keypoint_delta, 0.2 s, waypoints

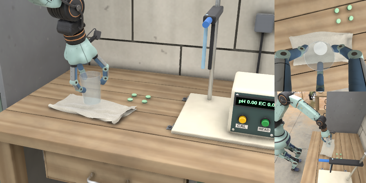R -146 373 982, 16 95 27, 49 16 -86, 59, tips 0 -41 146, 34 19 146, -28 16 146. Camera 463, 0 38 92, 100 0 0

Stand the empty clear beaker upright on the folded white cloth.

R500505500507502487493498513t500507499i490492497m506498498
